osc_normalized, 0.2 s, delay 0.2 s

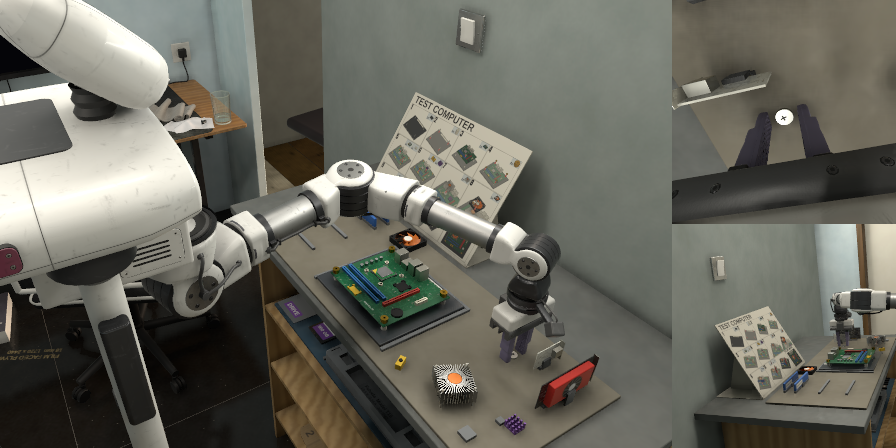R 769 -255 21, 0 1 -100, -100 -2 0, 30. Base. Camera 84 -765 827, 42 72 -55, 86 -50 0

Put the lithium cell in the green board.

[0.000, 0.000, 0.000, 0.000, 0.000, 0.000, 0.60, 0.000, 0.000, 0.000]
